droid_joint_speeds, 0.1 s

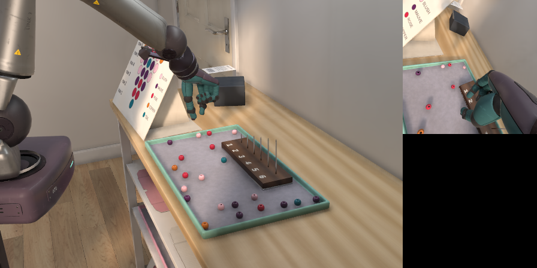R joints -21 20 10 111 41 21 -64, 438 292 149, 0 0 -100, 52 85 0, 12, tips 15 28 124, 15 65 125, 6 44 75, -10 40 67, -22 39 60. Torso joints 690. Camera 521 -921 598, -6 92 -39, 100 4 -5

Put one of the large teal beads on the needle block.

[0.44, 0.75, 0.27, -0.51, -0.02, 0.28, -0.91, 0.88, 0.000, 0.000, 0.000, 0.000, 0.000, 0.000, 0.000, 0.000, 0.000, 0.000, 0.000, 0.000, 0.000, 0.000, 0.000, 0.000]
